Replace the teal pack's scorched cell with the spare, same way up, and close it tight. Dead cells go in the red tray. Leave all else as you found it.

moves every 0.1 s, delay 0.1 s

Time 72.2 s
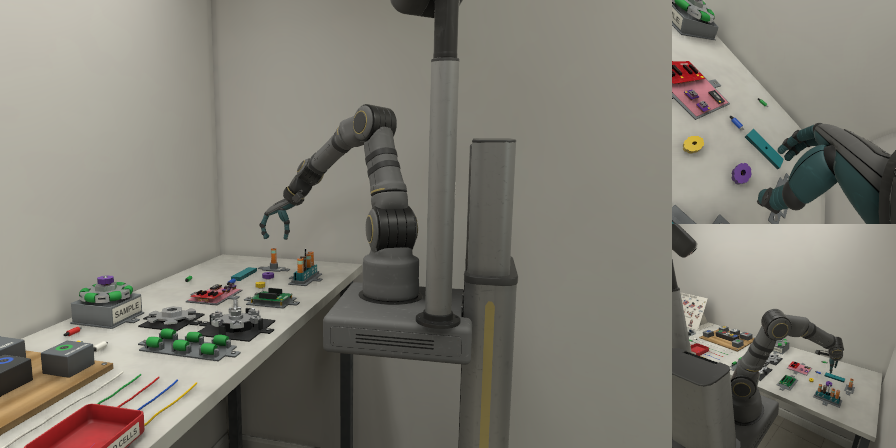C510 R456580658500600500404499529049t512509604i520570606m505570605e522500597

R547501484500499499500
R538501487500499499500
R526500491
R514500495
hold
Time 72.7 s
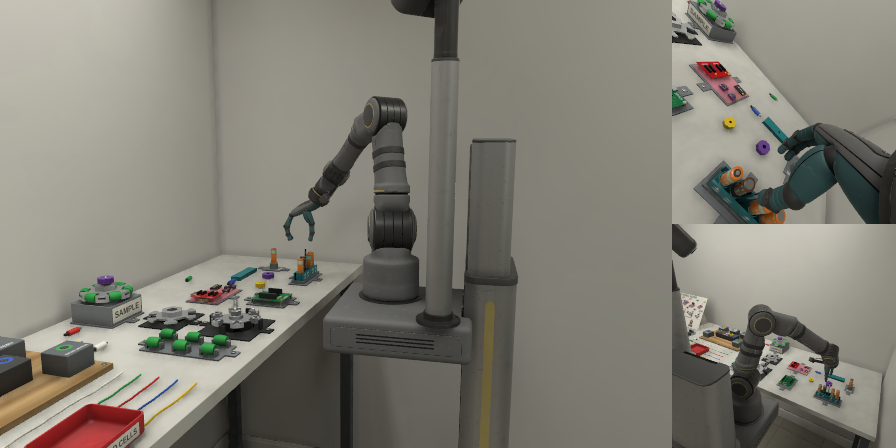C510 R473580653500600500404500528049t512509604i520570606m505570605e527495586

hold
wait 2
Ri500501500m500499500
Rt500496501i499506501m500490496
Rt500489500i496513500m499475483
Rt501484499i495516498m500470468
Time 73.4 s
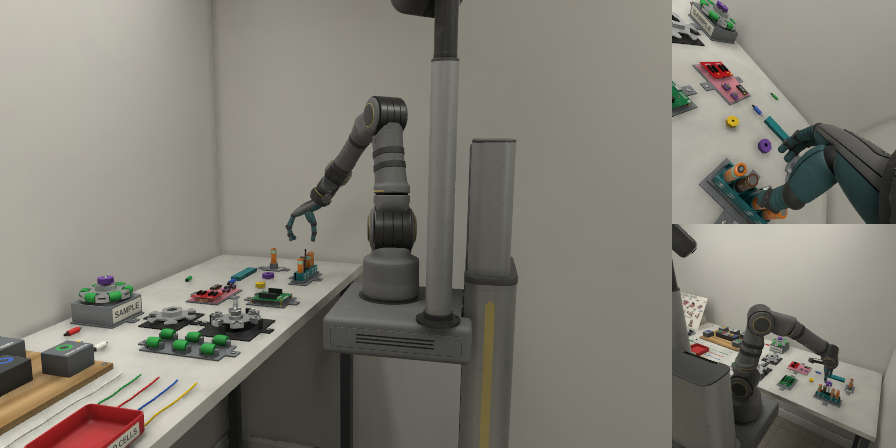C510 R474580652500600500404500528050t512506605i519574606m505563603e528495585

Rt501485498i495512497m500479466
hold
Rt500496499i498503499
Rm501499495
Rm501500496
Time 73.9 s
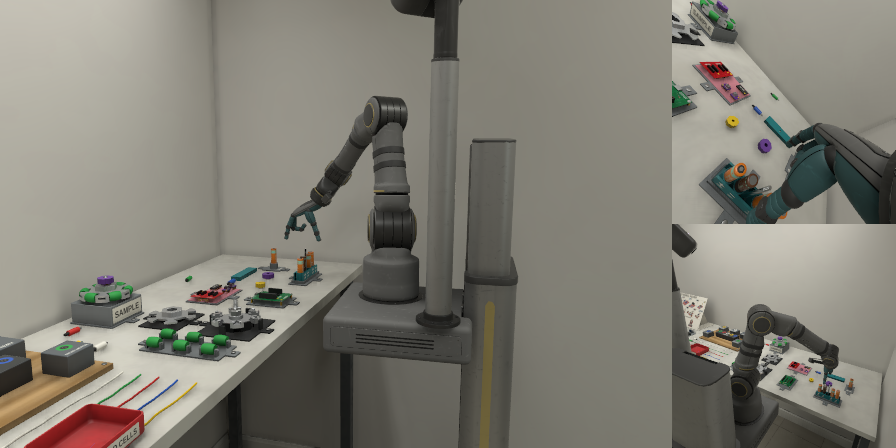C510 R474580652500600500404500528061t513490603i513589604m505536566e528495585

hold
hold
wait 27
R500506500t500506501i500494501
R500513500t500512501i500487502
R500518500t500515501i500483501
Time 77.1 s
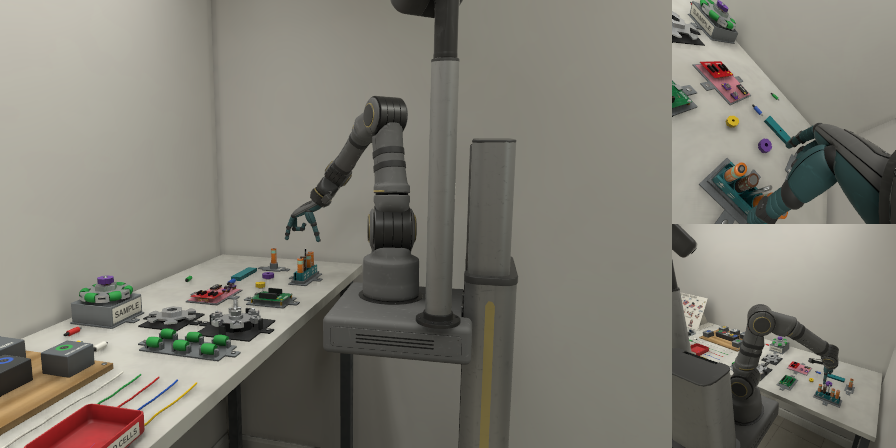C510 R474581652500600500404500528055t513493604i513585604m506536562e528495585

R500520500t500513500i500486500
R499520500t500512500i500488500
R499519500i500496500
R500519500t500506500i500495500
R500518499t500501500i500498500
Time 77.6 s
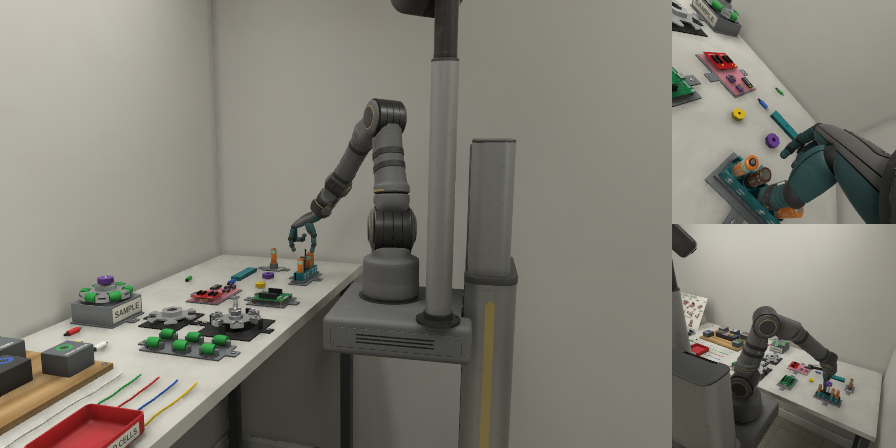C510 R474589652500600500404500528028t513511605i513567605m506536562e528497590

R500517500t500503500i500495500
R499516500t500504500
R500511500t500501500i499500500
R500506500t500506499i500494499m500500499
Rt500502500i500499500m499500500
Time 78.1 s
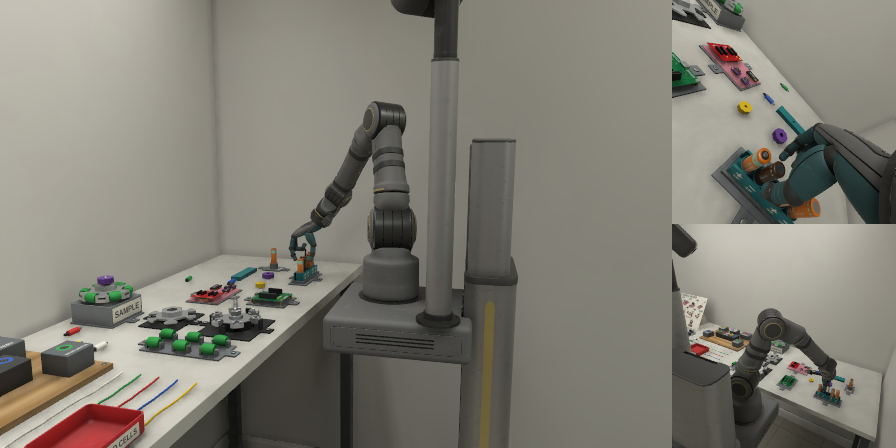C510 R474595652500600500404500528022t513515605i512562605m506536562e528498594

Rt500504500i501496500
Rt499499500i500502500m500500501
Ri500502500
Rt500504500i500496500
Ri500496500
hold
Rt500504500i500496500
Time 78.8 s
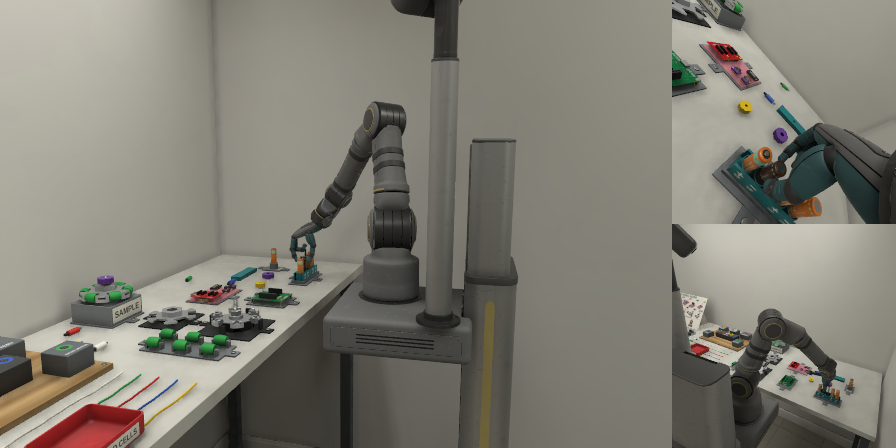C510 R474595652500600500404500528014t513520604i513558605m505536563e528498595

Rt500504500
Ri500496500
Rt500504500i500496500
Rt499504500i500496500
Rt500501499i500499499
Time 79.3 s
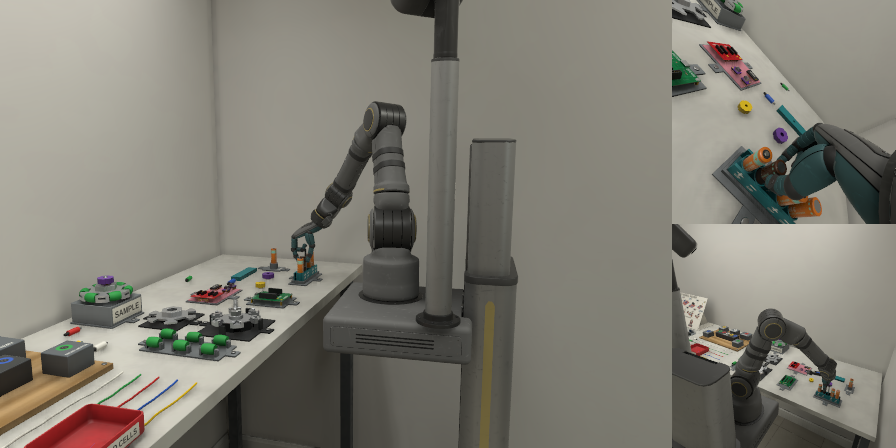C510 R474595652500600500404500528007t513525605i513553605m505536563e528498595

Rt501505498i501495498m500500498
Rt501509497i501492497m500500497
hold
R499497500m500500497
R499491500t500507498
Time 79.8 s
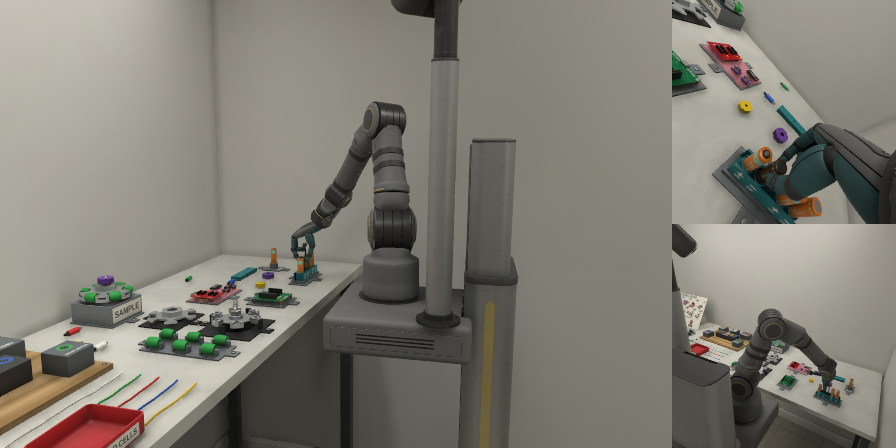C510 R474595652500600500404500528006t513526604i513552605m505537560e528498595

R499486500m500500497
R500483500
R500479500
R499474501m500500497
R499466501
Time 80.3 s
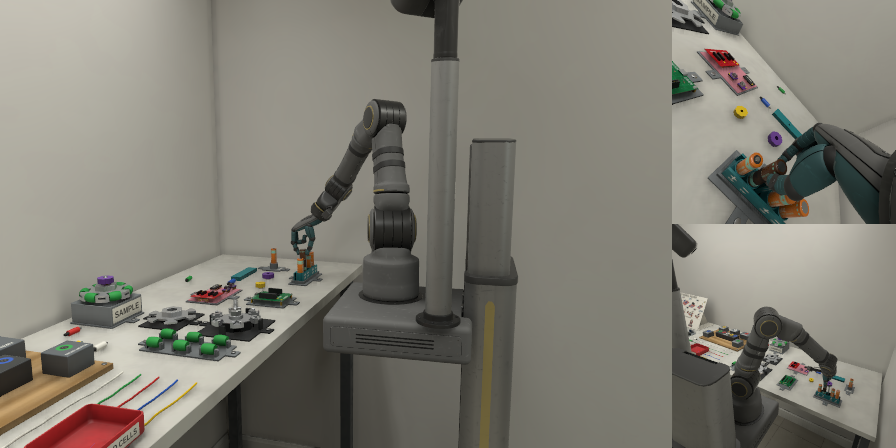C510 R474589652500600500404500528006t513526604i513552605m506537556e528497591

R499459500
R500457500
R500461500m500501499
R499471500
R499483500
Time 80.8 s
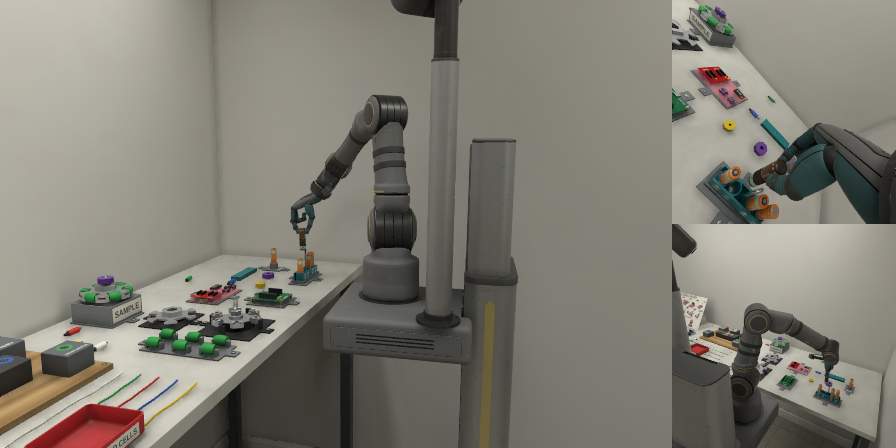C510 R474573652500600500404500528006t513526604i513552605m506537554e528495582

hold
hold
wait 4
R499501501
hold
hold
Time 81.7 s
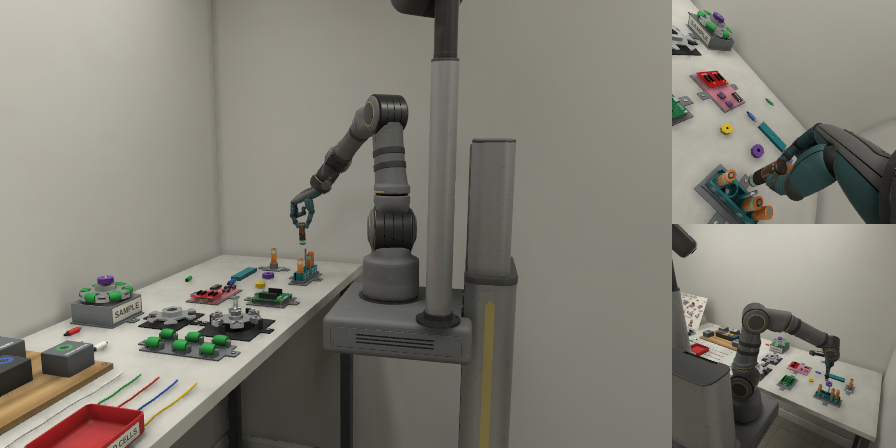C510 R474570652500600500404500528006t513526604i513552605m506538553e528494581

hold
B500501500
B500507500
B501520500
B502534500
B502547500
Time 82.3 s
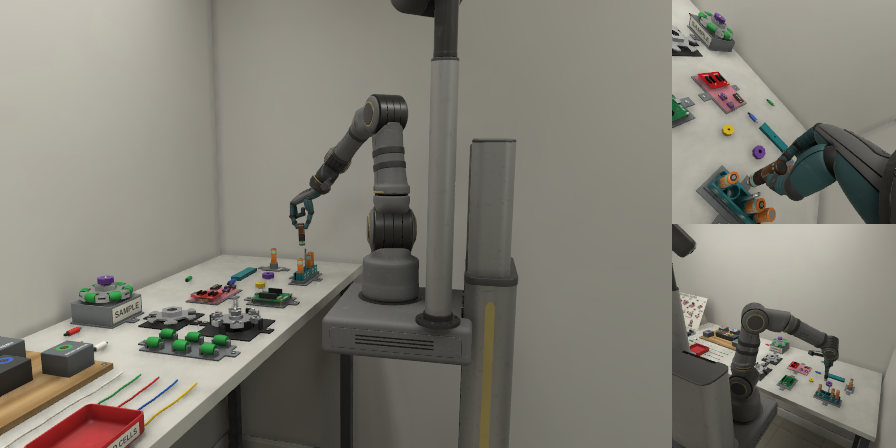C510 R473571650500600500404500528006t513526604i513552605m506538553e527494578

B502555501
B503560501
B503562500
B503559500
B503553500
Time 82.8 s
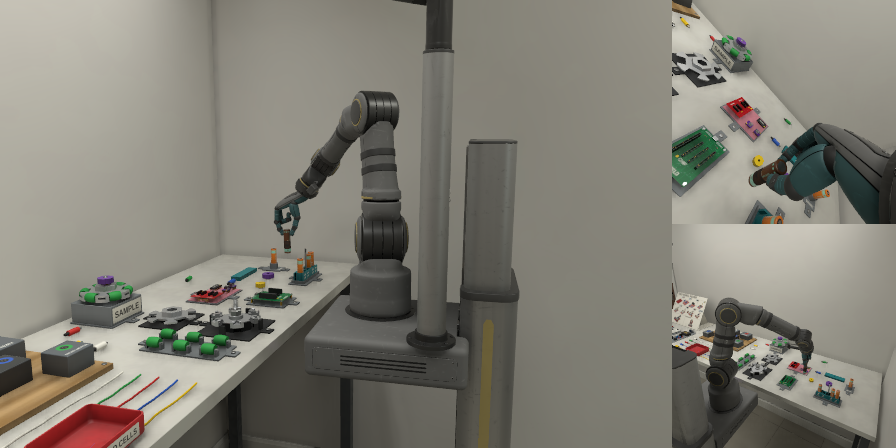C510 R464571621500600500404500528006t513526604i513552605m506538553e519494550

B502543500
B501531500
B501517501
hold
hold
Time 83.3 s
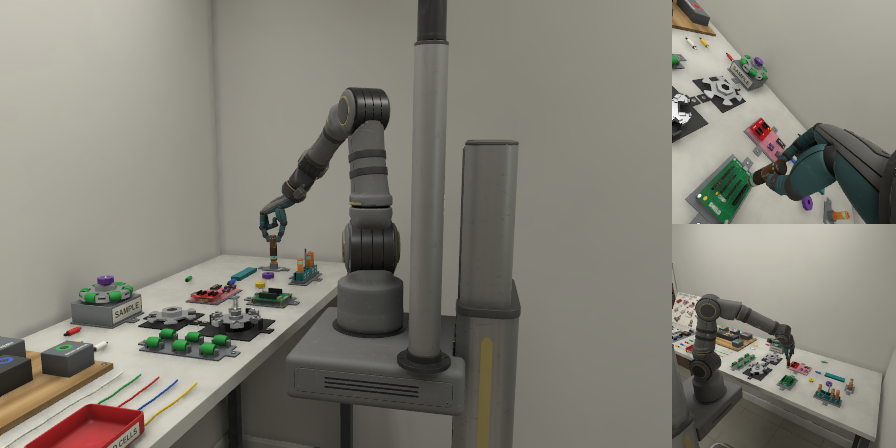C510 R459570600500600500404500528006t513526604i513552605m506538553e513494530

hold
hold
hold
hold
R493499491499498500500
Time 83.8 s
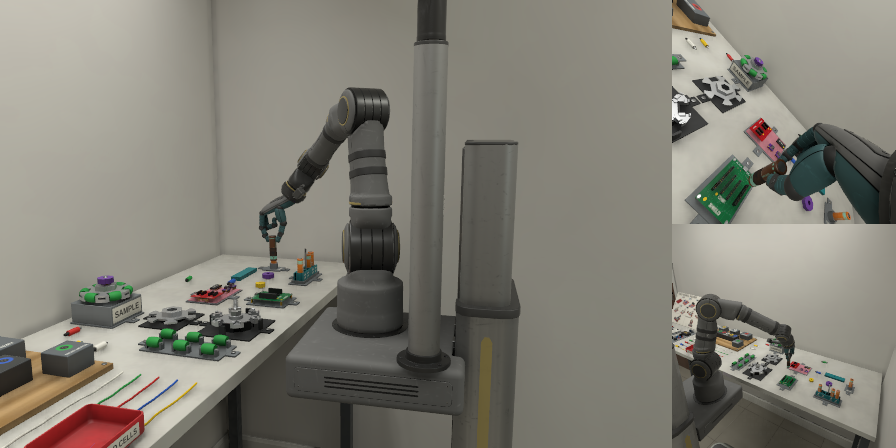C510 R459571601500600500404500528006t513526604i513552605m506538553e513494530

R485499479498497500500
R476499465497495501500
R469498456497493501500
R465498449496492501500
R462498445496491501500
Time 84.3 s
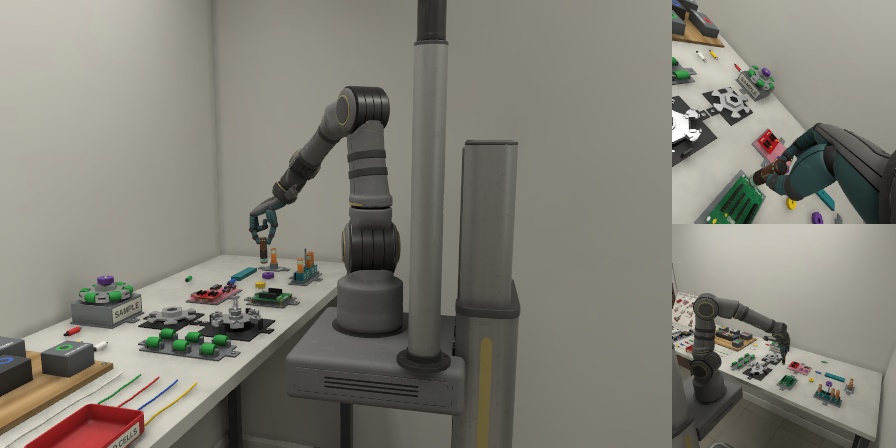C510 R452570592499600498403500523006t513526604i513552605m506538553e512494526

R461498444496491501500
R461498443495491501500
R461498443495491500500
R461498443495491500500
R461497443495491500500
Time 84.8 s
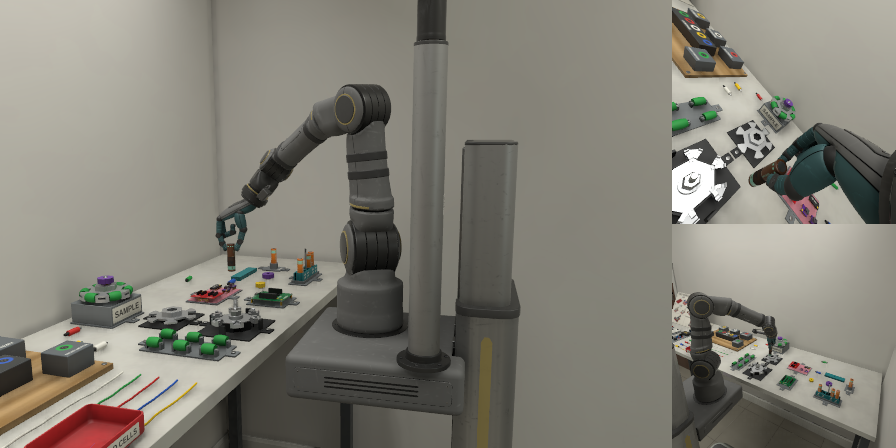C510 R436570568499600492401500510006t513526604i513552605m506538553e512493519

R461497444495491501500
R460498444495490501500
R460498443495490501500
R460498443495491500500
R461497442496491500500
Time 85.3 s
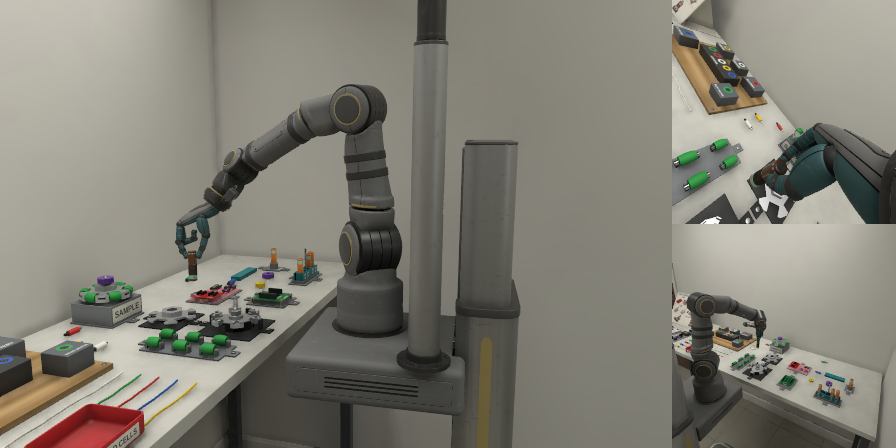C510 R420569544501599485400500497006t513526604i513552605m506538553e510494520

R462498442496491500500
R464498441495490500500e478507525
R468500440495490500500
R473500439494490500500
R479502437494490500500
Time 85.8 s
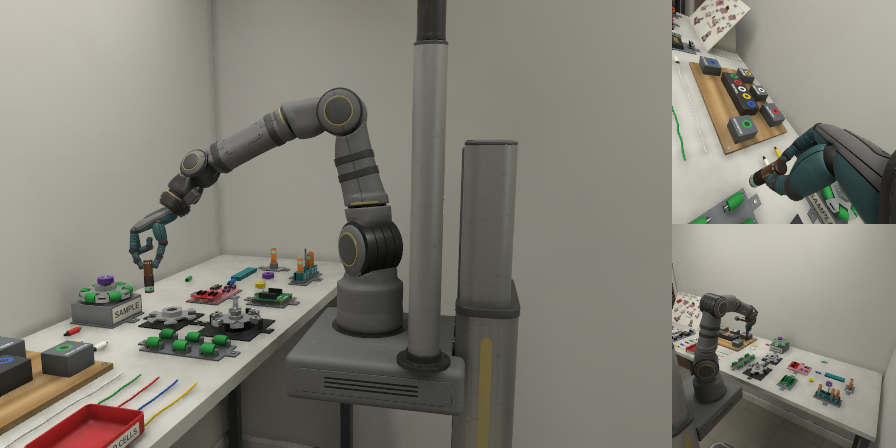C510 R405568519504598479401501483006t513526604i513552605m506538553e502496529

R484503436494489499500
R489505435495489499500
R493506435495489499500
R498507436495489499500
R502508436495489499500
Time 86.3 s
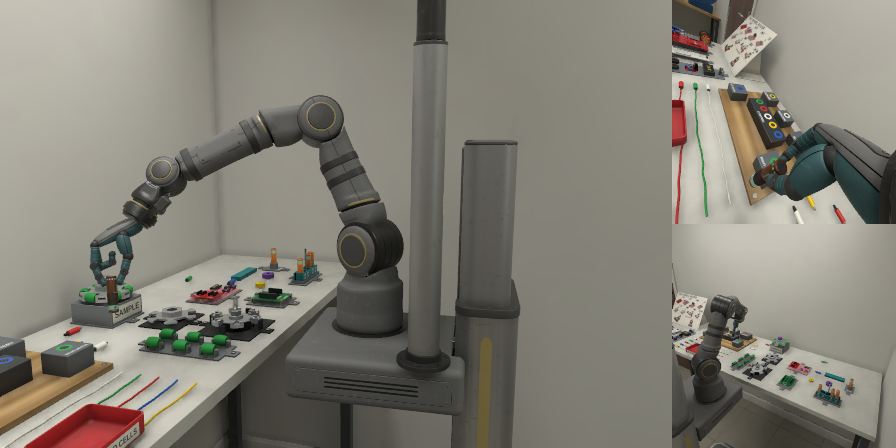C510 R399570492510596473405501468006t513526604i513552605m506538553e491500531

R505508437495489498500
R508509438494489498500
R511509439494489498500
R512510439495489498500
R514510439495489498500
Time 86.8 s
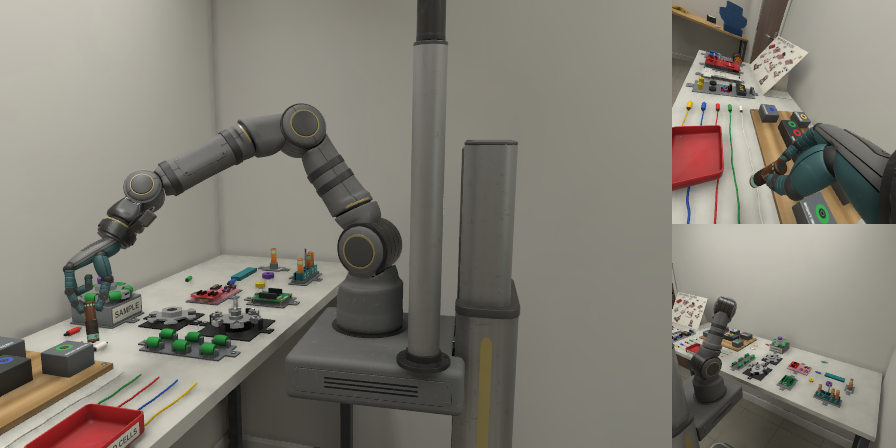C510 R401573465517593469412500453006t513526604i513552605m506538553e481504528

R514510439495490497500
R515510440495490497500
R515509440496490497500
R515510441496489497500
R515510441496489497500
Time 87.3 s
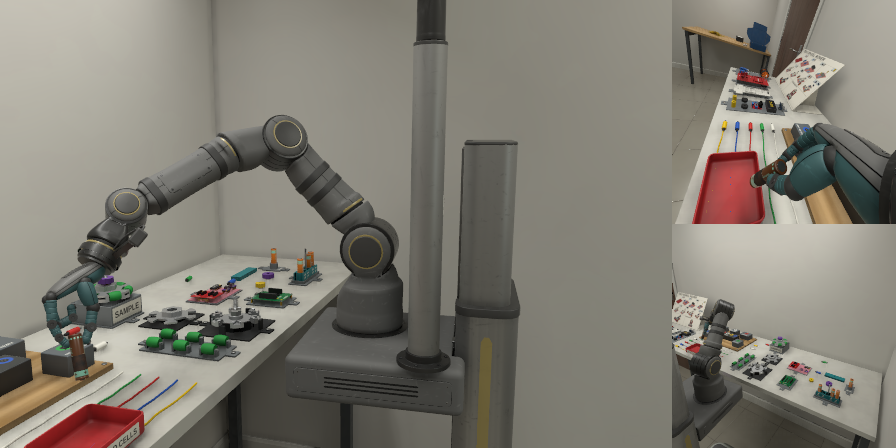C510 R408578440526590466420501440006t513526604i513552605m506538553e472510520

R515510443495490497500
R513509448496491497500
R511507457497493498500
R509505468497494498500
R505502481t502507498m500500499
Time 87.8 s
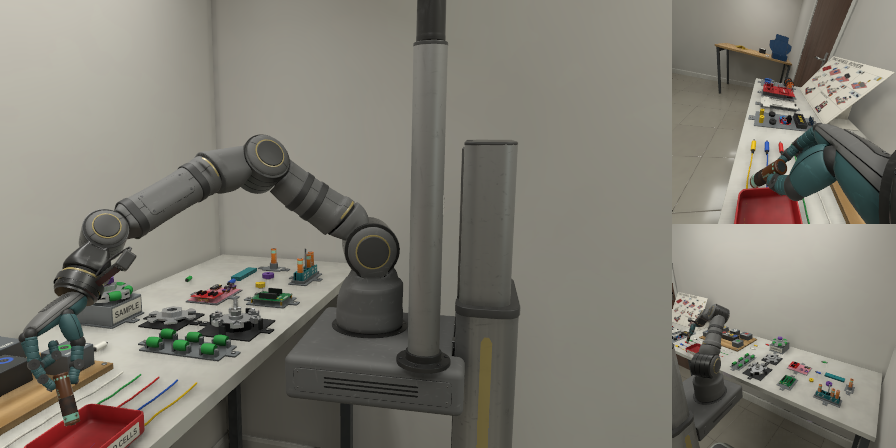C510 R414582415535587466430501429006t513526604i513552605m506538553e464521507

hold
hold
hold
hold
R500499501
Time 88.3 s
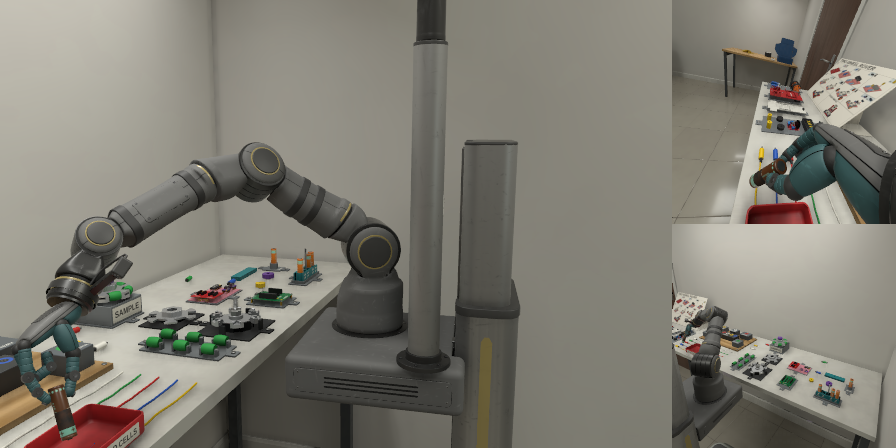C510 R415583411537586466431500427006t514526604i513552605m506538552e463522506

hold
R500498501
hold
R501498502
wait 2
R500499501t499507498
hold
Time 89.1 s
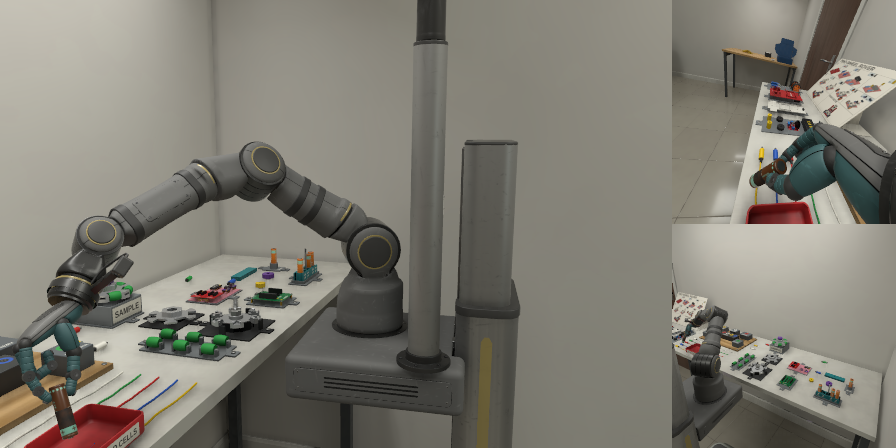C510 R415582412537586465431500427006t514526604i513552605m506538552e464522506

R500501506
R500506516499500499500
R500511526498500498500
R500514532497500496500
R501516533496500496500
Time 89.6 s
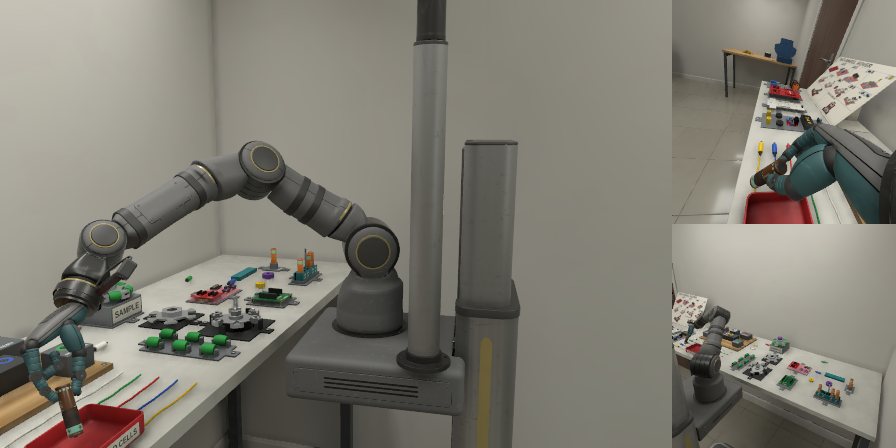C510 R415585417538586464431500427006t513526604i513552605m506538552e463522509

R501516533496500496500
R501518528497500497500
R500520520
R500522512
R500522506
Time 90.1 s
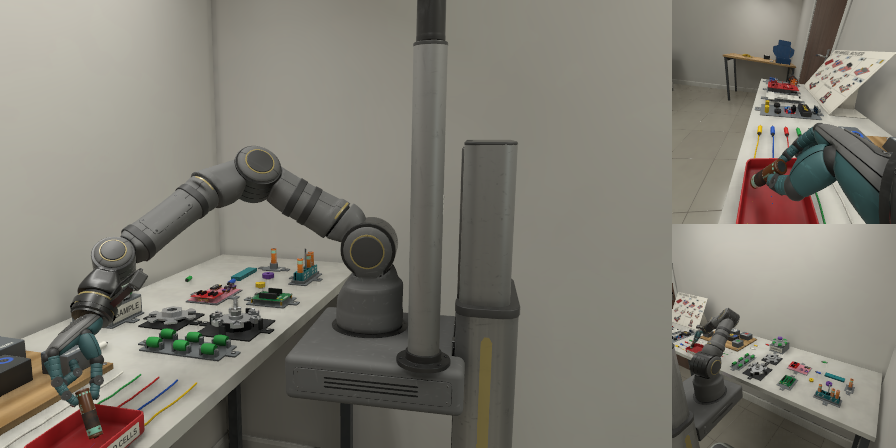C510 R416592428541582461431500427006t513526604i513552605m506538552e461524520

R497520505503500503500
R494516507506500506500
R492513509509500509500
R491513510510500510500
R493514508510500510500
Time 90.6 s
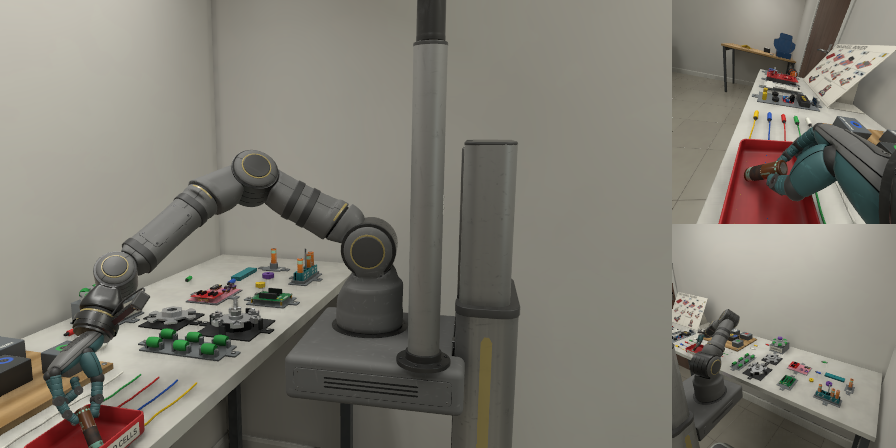C510 R413600431536587467431500427006t513526604i513552605m506538552e459526520

R493514507509500510500t501507498
R495514505508500509500
R497513504506500507500
R498509503505500505500
R499505502503500503500
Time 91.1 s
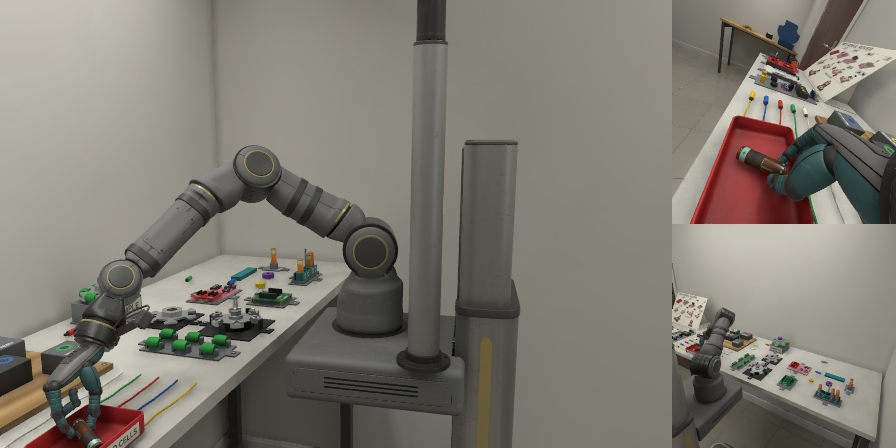C510 R411607433524594477431500427006t513527604i513552605m506538552e461524515

hold
hold
hold
Rt501505499i501494499
Rt500502500i500498500
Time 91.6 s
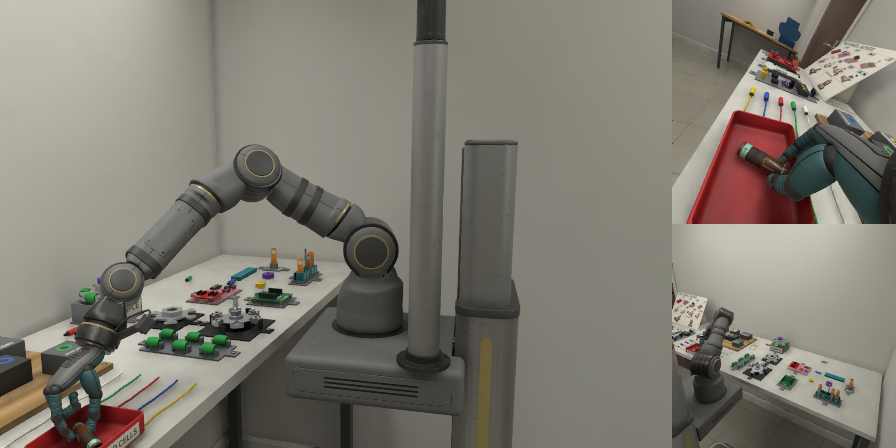C510 R410608433523595479431500427006t513526604i513552605m506538552e461523514

Rt500499500i500501500
Rt500499500
Rt500498500i500502500
Rt500498500i500502500
Rt500494500i500505500m500500502
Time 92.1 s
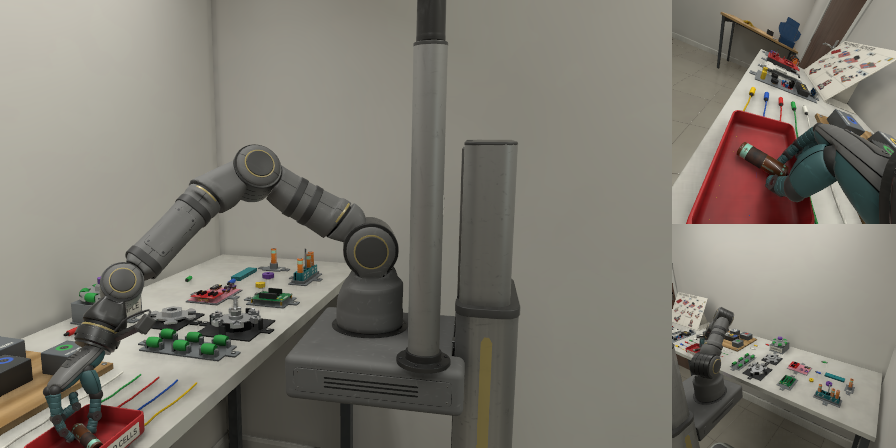C510 R410608433523595479431500427009t513524604i513555605m506538552e461523514

Rt500494500i500505500m500499505
Rt500495500i500505500m500499507
Rm500499506
Rm500500505
R500498501
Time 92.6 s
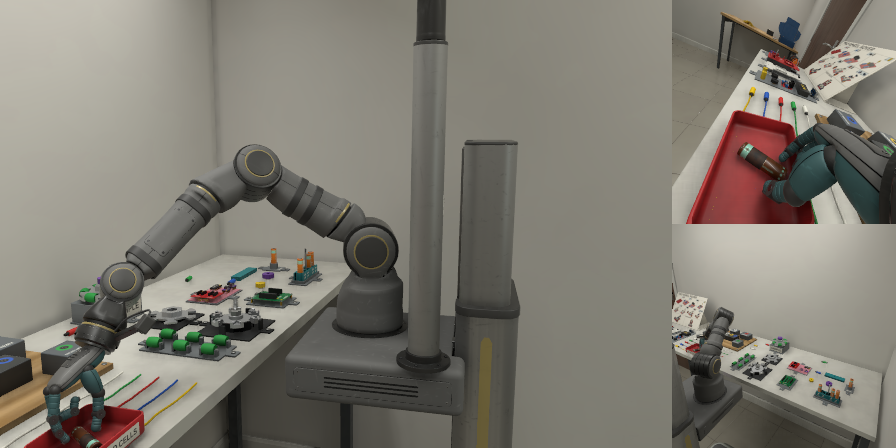C510 R410608433523595479431500427018t512518604i513561605m506536560e461523514

R500496501
R501488501501500502500
R501477500503500503500
R501466500505500505500
R501460501506500506500
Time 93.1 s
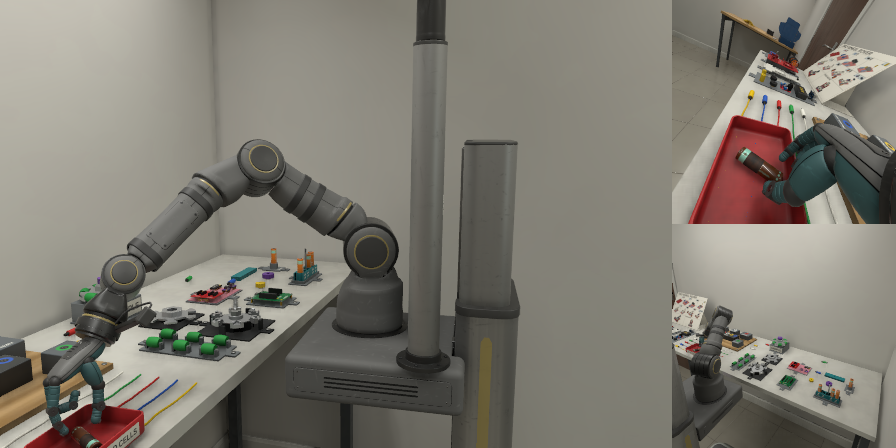C510 R410602433520596482431500427019t512518604i513561605m506536562e465519512

R503456507506502506500
R505457515506505506500
R508464532505510505500
R511473547504514504500
R513482561503518502500
